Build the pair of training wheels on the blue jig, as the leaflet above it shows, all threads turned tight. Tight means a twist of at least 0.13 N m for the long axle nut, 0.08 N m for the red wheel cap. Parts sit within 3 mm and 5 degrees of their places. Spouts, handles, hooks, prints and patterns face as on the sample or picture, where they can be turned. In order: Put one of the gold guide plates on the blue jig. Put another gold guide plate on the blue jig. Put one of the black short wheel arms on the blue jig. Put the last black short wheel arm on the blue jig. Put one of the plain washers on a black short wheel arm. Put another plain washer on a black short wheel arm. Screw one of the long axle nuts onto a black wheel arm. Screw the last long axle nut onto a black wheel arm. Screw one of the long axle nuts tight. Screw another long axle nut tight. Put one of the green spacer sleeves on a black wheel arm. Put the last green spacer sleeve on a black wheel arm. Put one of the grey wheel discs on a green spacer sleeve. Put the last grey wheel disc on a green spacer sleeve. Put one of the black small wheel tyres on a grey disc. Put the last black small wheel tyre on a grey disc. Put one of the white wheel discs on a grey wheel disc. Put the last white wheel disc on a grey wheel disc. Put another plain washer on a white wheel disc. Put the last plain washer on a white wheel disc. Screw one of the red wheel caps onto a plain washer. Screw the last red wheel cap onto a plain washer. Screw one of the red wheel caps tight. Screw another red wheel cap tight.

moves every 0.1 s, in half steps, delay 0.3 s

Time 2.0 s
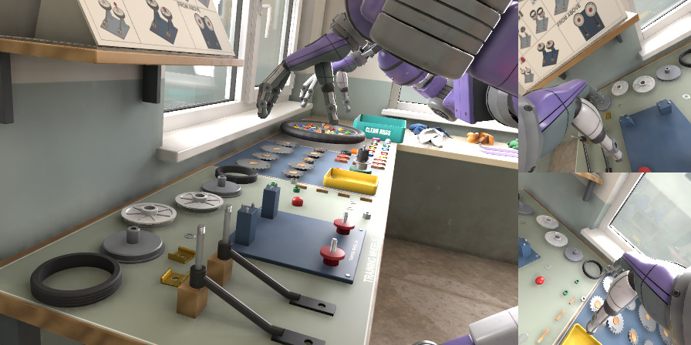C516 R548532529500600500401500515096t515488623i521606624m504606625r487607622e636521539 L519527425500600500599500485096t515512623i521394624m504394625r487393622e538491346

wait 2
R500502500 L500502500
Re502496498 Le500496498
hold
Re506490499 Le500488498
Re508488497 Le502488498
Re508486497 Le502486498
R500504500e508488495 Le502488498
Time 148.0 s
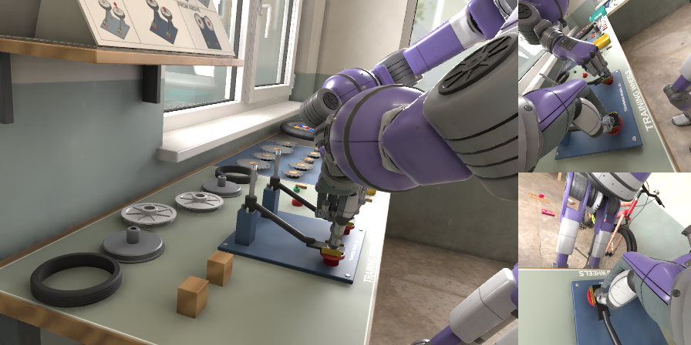C516 R553577449500600500546500411002t515535624i516560625m507544565r490541557e590505515 L540577414500600500485500401003t515466624i516441625m507456565r490459557e543508320

R496498502500562502500t509532485m500500499r500501499 L502500498498560500500
R496498502500556502500 L502500498500556500500
R496498502500538502500 L502500498500538500500
Rt512533484 L502500498498516500500t498468485
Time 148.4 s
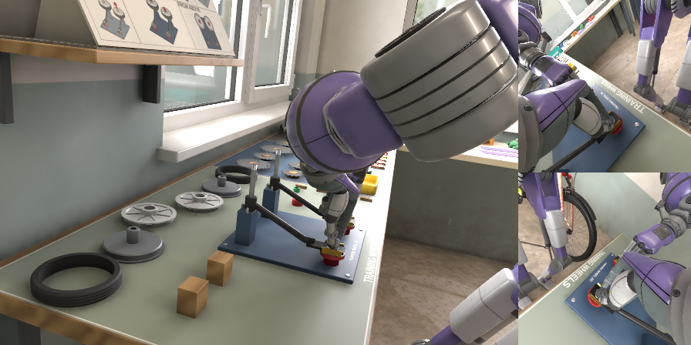C516 R553577449501600500482500402002t510535624i516560625m507545564r489542556e605505521 L540577414500600500435500424003t518466624i516441626m507456563r490458556e533506329

hold
hold
hold
L502500496500502500500
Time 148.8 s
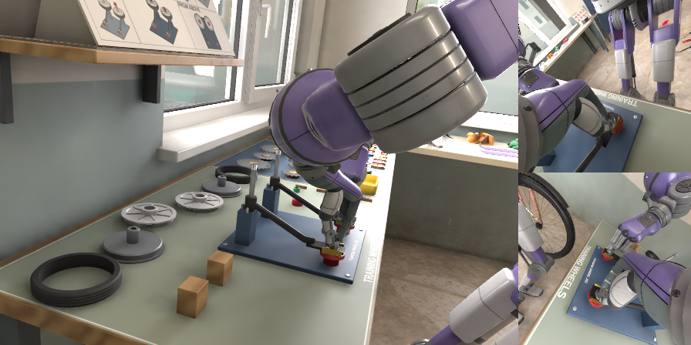C516 R553577449500600499456499410002t510535624i516560625m507545563r489543555e611506522 L540577414500600500417500445003t520466624i516441626m507455563r490457555e530506335

Rt514533484i506468483 L502500496500518500500
L502500496498536500500t496468485i507534482
L502500496498544500500
L502500496498548500500e480496542
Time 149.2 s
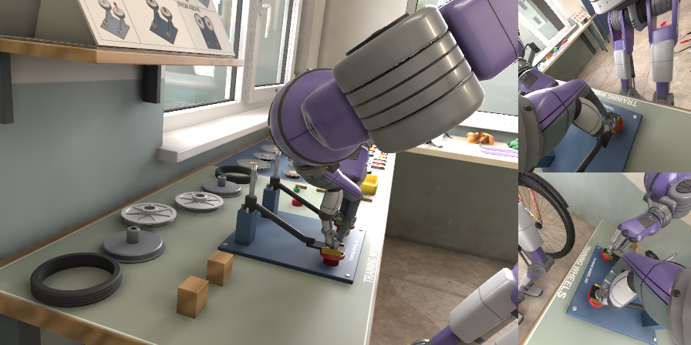C516 R553577449500600499456499410002t510535624i516560625m507545563r489543555e611506522 L540577414500600500415500447003t520466624i516441626m507455563r490457555e530506336

L502500496498548500500
Rt514534484i506468484 L502500496498544500500t494468485i507535481
L500500496498528500500
L500500496500512500500
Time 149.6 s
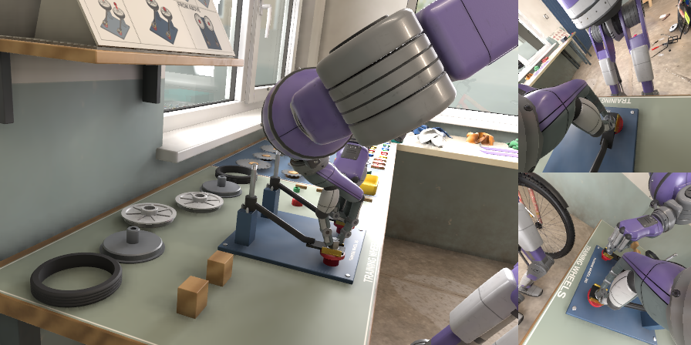C516 R553577449500600499456499410003t511535624i516560625m507545563r489543555e611506522 L540577414500600500404500473003t521466624i516441626m507455563r490457555e527506343

Rt514534483 Lt491468485
L500500496498502502500
hold
hold
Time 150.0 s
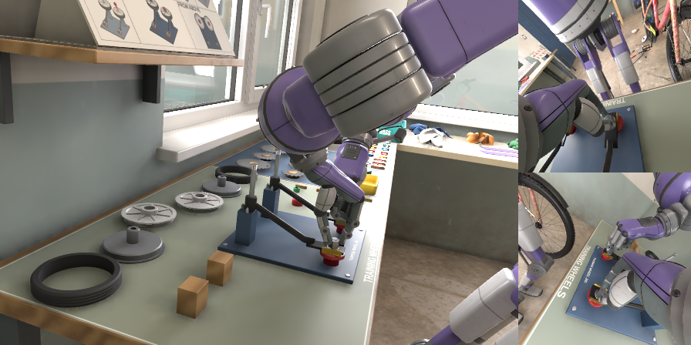C516 R553577449500600499456499410003t512535624i516560625m507545563r489543555e611506522 L541577414500600501400501493003t522466624i516441626m507455563r490457555e525506348

Rt515534483 Lt495483494i504519492
Lt500499500i500501500
Lt500501500i500499500
Lt500501500i499499500
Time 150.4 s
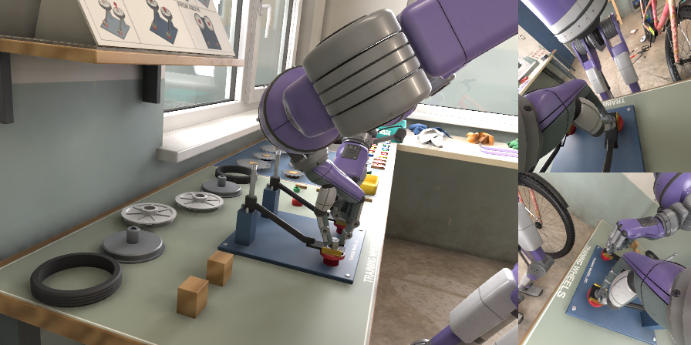C516 R553577449500600499456499410003t512535624i516560625m507545563r489543555e611506522 L541577414500600500400500494003t522466624i516441626m507455563r490457555e525506348

Lt500502499i499499499
Lt500502499i500498499
Lt497507500i499493499m500500503r500501504
Lt496505501i500494500m500501504r500501505
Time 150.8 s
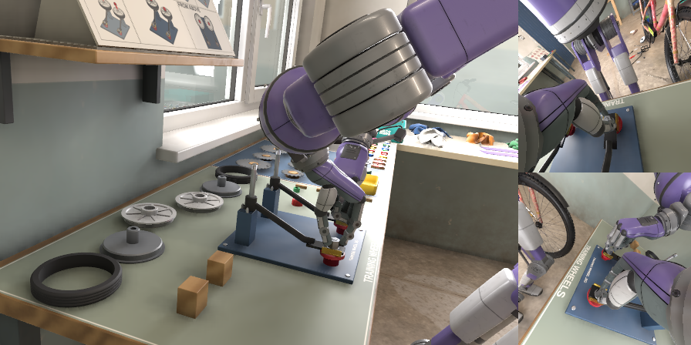C516 R553577449500600500456500410003t514534624i516560625m507545563r489543555e611506522 L541577414500600499400500494007t522468624i515438626m507455563r490457555e525506348

Lt495504501i500496500m499501508r500501505
Lt496501500i501500500r500501505
Rt514535482i506469484 Li500501500m500500506r500501505
Lm500500502r500501504
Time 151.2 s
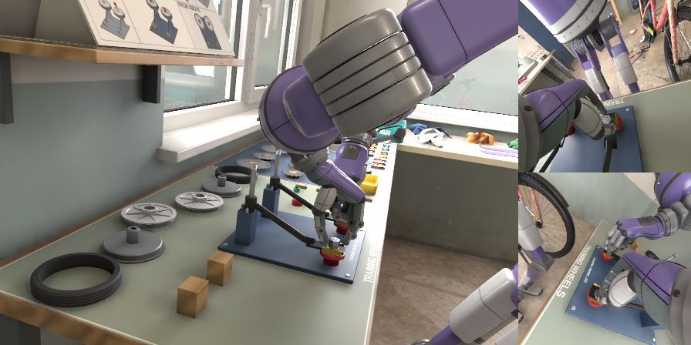C516 R553577449500600500456500410003t514534624i516560625m507545563r489543555e611506522 L541577414500600499400500494015t519474624i515432625m507456566r490458559e525506348

L500500500500482500500t499500500m500500502
L500500500500452500500m500500502
L500502498502432500500r500500501
L500500498502426500500e524494436
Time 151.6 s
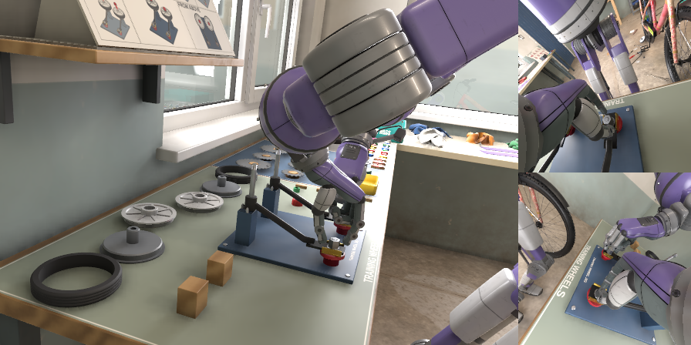C516 R553577449500600500456500410003t515534624i516560625m507545563r489543555e611506522 L541577414500600499400500494015t516474624i515432625m506457573r490459565e525506348

L500500500500444500500
L500500500500472500500
L500500500
hold
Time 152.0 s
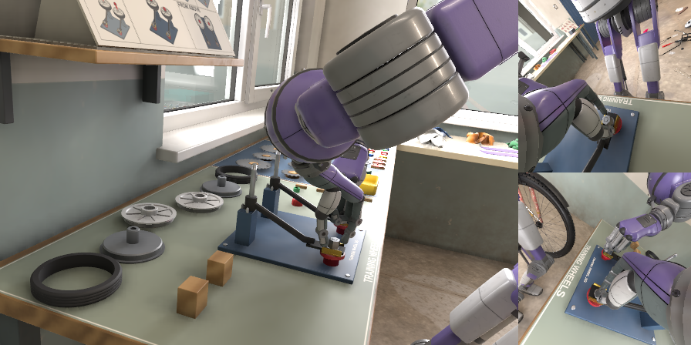C516 R553577449500600500457500410003t515534624i516560625m507545563r489543555e611505522 L541577414500600500412500452015t515474624i515432625m506457574r490460566e529506337

hold
hold
L500500500502502500500t500495500i500505500
hold
Rt514534482 L500500500500502500500t500495500i500505500
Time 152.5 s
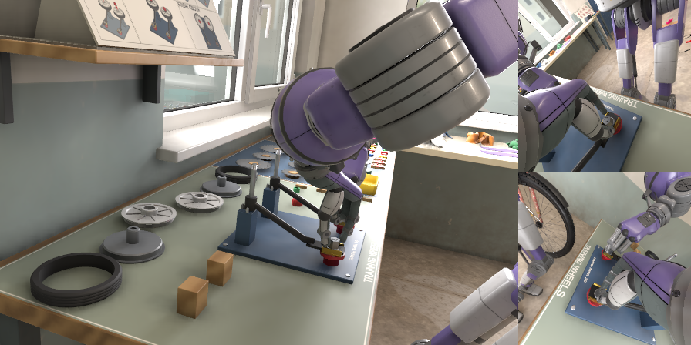C516 R553577449500600500457500410003t515534624i516560625m507545563r489543555e611505522 L541577414500600500419500441015t515474624i515432625m506457574r490460566e530505334

L500500500500502500500t500496500i501505500
Lt500496500i501505500
Lt500501500i501505500
Lt500494498i500507498
